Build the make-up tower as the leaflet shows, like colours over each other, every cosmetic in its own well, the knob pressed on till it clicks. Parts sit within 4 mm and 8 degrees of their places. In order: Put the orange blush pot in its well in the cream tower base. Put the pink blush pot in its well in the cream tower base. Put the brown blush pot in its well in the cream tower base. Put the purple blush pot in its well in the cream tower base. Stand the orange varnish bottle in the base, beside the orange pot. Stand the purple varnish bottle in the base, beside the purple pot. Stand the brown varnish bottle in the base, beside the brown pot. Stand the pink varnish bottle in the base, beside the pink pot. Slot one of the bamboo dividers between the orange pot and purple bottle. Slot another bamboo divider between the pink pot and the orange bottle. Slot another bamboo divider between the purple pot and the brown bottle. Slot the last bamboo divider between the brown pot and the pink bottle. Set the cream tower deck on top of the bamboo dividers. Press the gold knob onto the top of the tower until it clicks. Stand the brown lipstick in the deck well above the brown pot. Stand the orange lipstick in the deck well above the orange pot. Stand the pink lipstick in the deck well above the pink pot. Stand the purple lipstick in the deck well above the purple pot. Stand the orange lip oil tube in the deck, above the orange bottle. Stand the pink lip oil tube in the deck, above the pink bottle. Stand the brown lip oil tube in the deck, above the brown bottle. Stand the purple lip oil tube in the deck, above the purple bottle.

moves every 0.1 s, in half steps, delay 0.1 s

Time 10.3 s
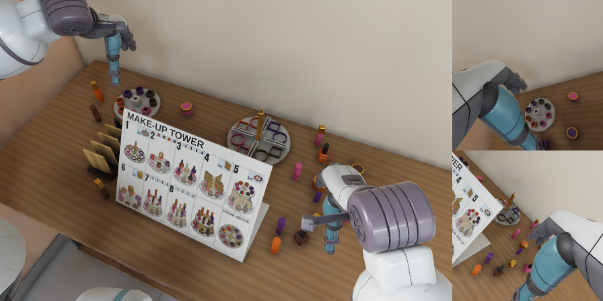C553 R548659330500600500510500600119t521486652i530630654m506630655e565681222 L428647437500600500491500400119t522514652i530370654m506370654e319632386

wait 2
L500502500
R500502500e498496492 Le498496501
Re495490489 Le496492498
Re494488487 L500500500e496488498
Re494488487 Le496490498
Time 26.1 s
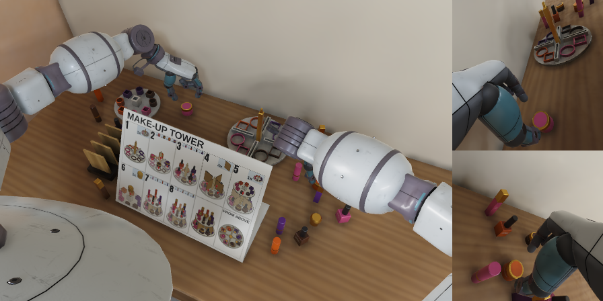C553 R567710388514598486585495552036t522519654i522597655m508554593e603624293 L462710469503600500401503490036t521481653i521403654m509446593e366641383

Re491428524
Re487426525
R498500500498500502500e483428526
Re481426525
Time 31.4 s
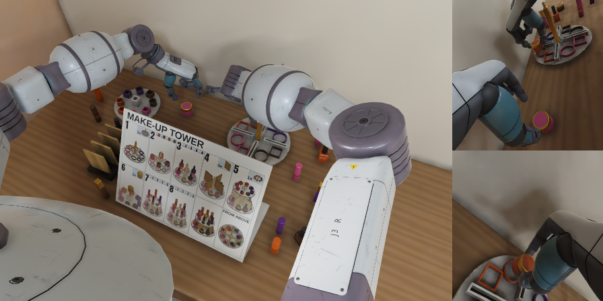C553 R524712450520598495543496590019t521531653i523584655m509556579e556614337 L462710469503600500401503490036t521481653i521403654m509446593e366640383

Rt503517496m500500499
hold
R498500500
hold
hold
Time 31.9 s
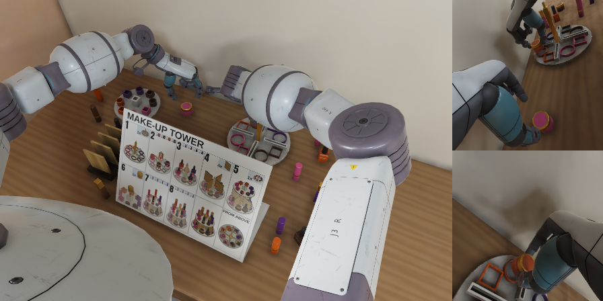C553 R524712450520598495543496590019t522531653i523584655m509556578e556614337 L462710469503600500401503490036t521481653i521403654m509446593e366640383

hold
R499504496
R496508493500500498500
R497514495
R498514498
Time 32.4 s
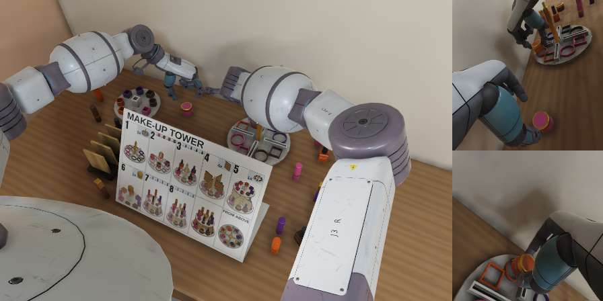C553 R523713449520598495543496590019t522531653i523584655m509556578e556615337 L462710469503600500401503490036t521481653i521403654m509446593e366640383

R502516500
R502516500
R500516500
R500512500
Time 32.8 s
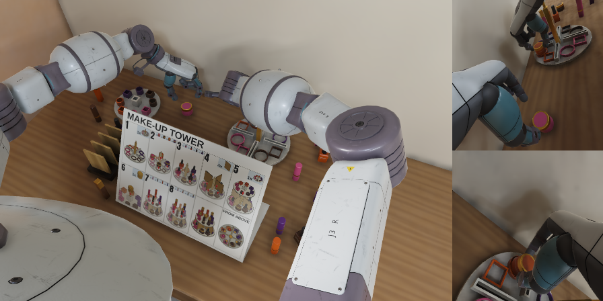C553 R523716449520598495543496590019t522531653i523584655m509556578e556617337 L462710469503600500401503490036t521481653i521403654m509446593e366640383

R500508500
hold
hold
R500502500
hold
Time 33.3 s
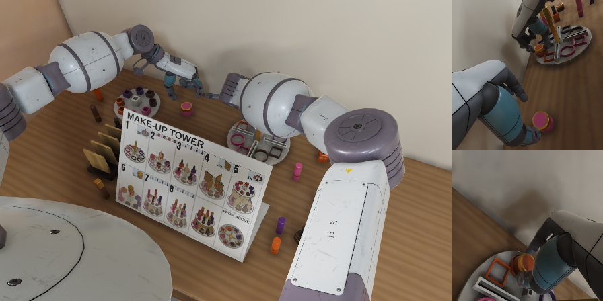C553 R523717449520598495543496590019t522531653i523584655m509556578e555618337 L462710469503600500401503490036t521481653i521403654m509446593e366640383

Le499482504
Le500462508
Le500452510
Le502452510
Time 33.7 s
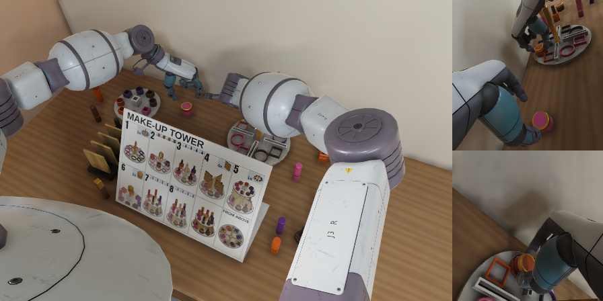C553 R523717449520598495543496590019t522531653i523584655m509556578e555618337 L462710469503600500401503491036t521481653i521403654m509446593e366634385

Le504454509
Le506454509
Le508454507
L498500500e510456508
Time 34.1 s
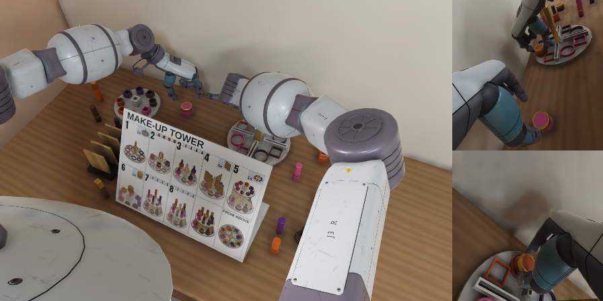C553 R523717449520598495543496590019t522531653i523584655m509556578e555618337 L462710469504600500401504490036t521481653i521403654m509446593e367625386

Le512456508
Le514458507
Le516456507
Le518458506
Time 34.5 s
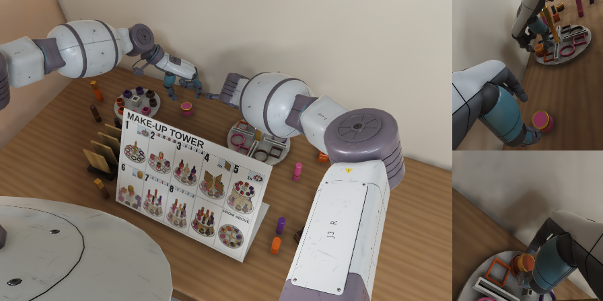C553 R523717449520598495543496590019t522531653i523584655m509556578e555618337 L462710469504600500401504491036t521481653i521403654m509446593e370616388

Le520458506
L500500502e519464504
L498502502500500502500e515476503
hold
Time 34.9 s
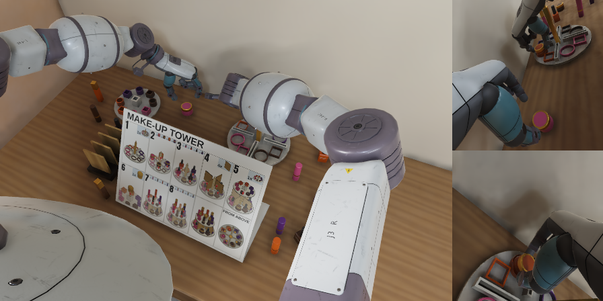C553 R523717449520598495543496590019t522531653i523584655m509556578e555618337 L462710469503600500401503491036t521481653i521403654m509446593e373609389

L500500500
hold
hold
Rt501513497i502487497 L501512496500498500500
R500500500t500504499i500496499 L500526490500496500500t500498500i500501500e485524495
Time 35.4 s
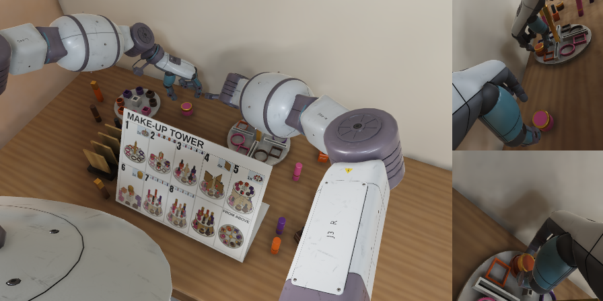C553 R523717449520598495543496590019t522531653i523585655m509556578e555618337 L462712468503600500401503490036t521481653i521403654m509446593e373609389

Rt500499500i500501500 L499538486500496500500t500495500i500505500e481540496
L498540490e482542494
Rt500499500 L499538494500498498500t500495500i500505500e491536496
Rt500499500i500501500 L500528498t500496500i500505500e495528497
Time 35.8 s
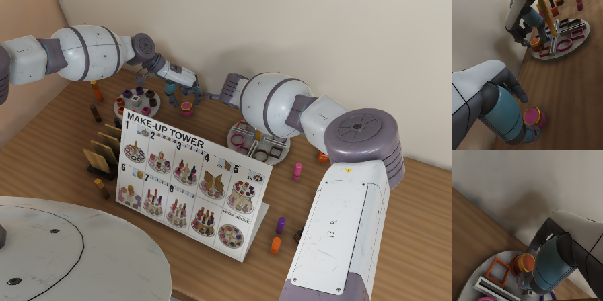C553 R523717449520598495543496590022t522529653i522587655m509556578e556618337 L461719467503600500401503488030t521476654i522407654m509446593e371617388

Rt500497500i499502500 L502516500t500496500e497518497
R500498500t500493500i499507500m500499504 Lt500496500i500504500
R500480500m500499507 Lt500495500i500504500
R500458500t500499500i500501500m500500507e506470499 Lt500495500i500504500
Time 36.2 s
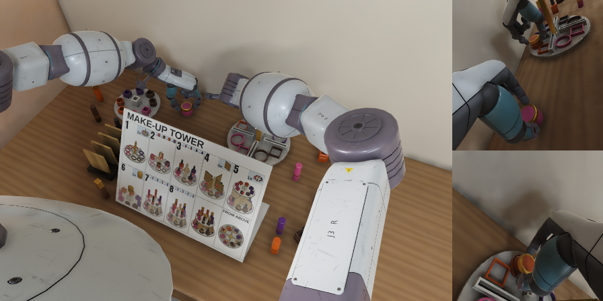C553 R523716449520598495543496590030t522523653i522592655m509555582e556617337 L461721467504600500401504488022t521472654i522412655m509446593e370619388

R500428500t500499500i500501500m500500508e511452496 Lt500495499i501505500
R500408500t500496501i500504500m500500507e513440493 Lt500499500i500501500
R504394499498498500500m500499506e518434488 Lt501493498i501507498m500500498
R509390494498496500500t500496500e525434482 L502498498t501486497i502513497m500501496
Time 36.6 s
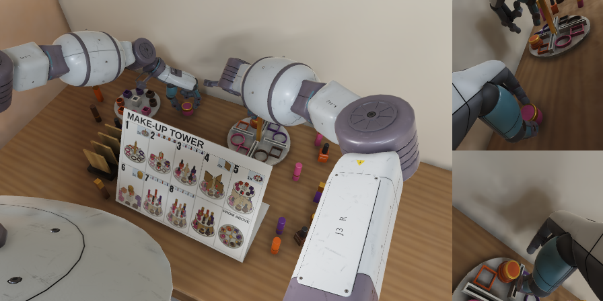C553 R523699449520598495543496590035t522520654i522596655m509554591e559606335 L461721467504600500401504488020t521470653i522413655m509446592e370619388

R525396484498490502500m500500502e546438468 L512488489500506500500t501482496i502517496e498500498
R541408471498482502500e567442451 L526476478500512502500m500500496e498502498
R562436456499472504500e588458434 L550470459500522502500i502517496m500500496e509498502
R578468445499466504500e601476419 L568468445500532500500t502483496m500500496e522490506
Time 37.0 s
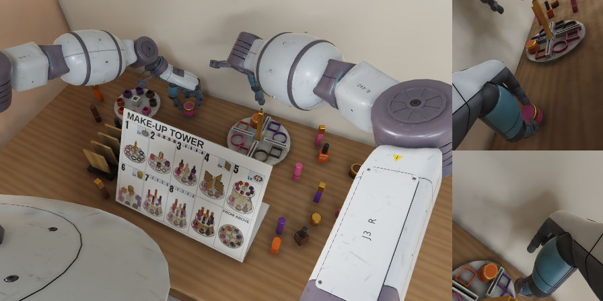C553 R530680444520598497532496595037t522518653i522597655m509554593e571594326 L466717462503600500400503496018t521469653i523415654m509446587e370619388

R588502440499462506500e604496412 L580470436500538500500m500500496e535490511
R588526440499462506500e596510412 L582474433500540500500e541494512
R586540441499462504500e588520414 L583478431500540500500m500500496e548496512
R584542441501462504500e580524413 L582478433498538500500e553496511
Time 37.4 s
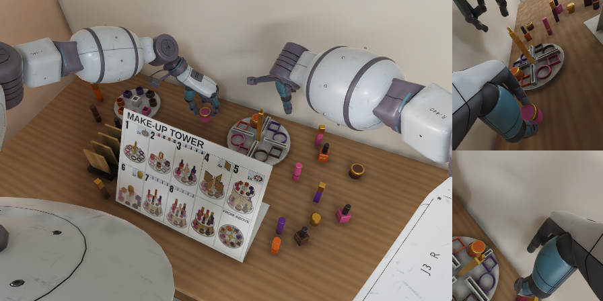C553 R550684431518598502502497600037t522518653i522597655m509554593e590595309 L485711447503600500404503526018t521469653i523415654m509446582e378617390

R583546437500462502500e572526415 L582482432498538500500m500499497e560500512
R587546439500462502500e564522417 L582486433498540498500e563502509
R585548439500462502500e555522421 L580494436500538498500e568506510
R586546441500462502500e549522424 L571506442500534500500m500499498e565510507
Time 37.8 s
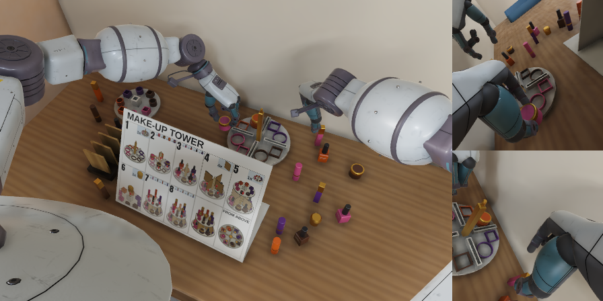C553 R564692420517598507479497598037t522518653i522597655m509554593e603599292 L499709435504600499413504548018t521469653i523415654m509445580e391618392

R582546442500462502500e542526430 L549516459498524500500e550516504
R580542444500464502500 L526526476498514500500e533518501
R578544444500466500500e539570424 L509522492
R578546445502464500500
